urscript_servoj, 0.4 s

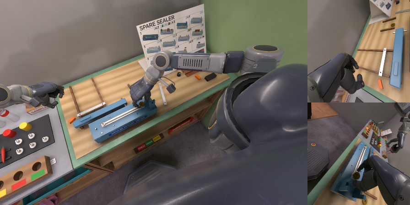R joints 61 72 -106 97 103 -54 -64, 406 -150 103, 3 1 -100, 0 100 1, 16, tips 15 25 124, 15 69 126, 7 43 67, -10 41 59, -22 41 53. L joints 46 71 -90 76 83 -50 -19, 583 170 136, 0 0 -100, -71 71 0, 8, tips 17 -30 106, 18 -63 107, 7 -43 74, -10 -40 66, -21 -39 59. Torso joints 618. Base. Head -30 60. Camera 92 -34 683, 43 -25 -87, -50 -87 0
servoj([1.0642, 1.2603, -1.8562, 1.6902, 1.8009, -0.9450, -1.1220]) # right
rq_move(211) # right
set_thumb([0.015, 0.025, 0.124]) # right
set_index([0.015, 0.069, 0.126]) # right
set_middle([0.007, 0.043, 0.067]) # right
set_ring([-0.010, 0.041, 0.059]) # right
set_little([-0.022, 0.041, 0.053]) # right
servoj([0.8065, 1.2390, -1.5676, 1.3249, 1.4457, -0.8735, -0.3352]) # left
rq_move(233) # left
set_thumb([0.017, -0.030, 0.106]) # left
set_index([0.018, -0.063, 0.107]) # left
set_middle([0.007, -0.043, 0.074]) # left
set_ring([-0.010, -0.040, 0.066]) # left
set_little([-0.021, -0.039, 0.059]) # left
set_torso([0.618])
set_base([0.000, 0.000, 0.0000])
set_head([-0.5242, 1.0458])

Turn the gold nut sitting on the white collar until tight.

servoj([1.0636, 1.2645, -1.8516, 1.6943, 1.8024, -0.9478, -1.1166]) # right
set_thumb([0.016, 0.025, 0.124]) # right
set_middle([0.007, 0.042, 0.073]) # right
set_ring([-0.010, 0.041, 0.064]) # right
set_little([-0.022, 0.040, 0.057]) # right
set_thumb([0.017, -0.030, 0.105]) # left
set_base([0.000, 0.000, 0.0001])
